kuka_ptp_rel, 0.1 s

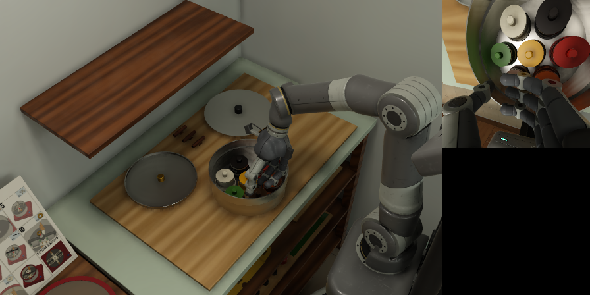R joints 20 1 1 125 4 67 54, 447 -40 104, 8 31 -95, -22 -92 -32, 23, tips 0 -57 178, 30 -17 152, 0 -11 164, -30 -18 151. Torso joints 615. Base. Camera 4 872 1321, 37 -58 -73, -86 -50 -4

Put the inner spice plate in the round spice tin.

PTP_REL {A1 -0.86, A2 0.47, A3 0.58, A4 -1.59, A5 -0.44, A6 -0.23, A7 4.86}
GRIP(21.8)
SET_thumb({thumb_x 0.0, thumb_y 3.0, thumb_z 0.0})
SET_middle({middle_x 0.0, middle_y 1.5, middle_z 0.3})
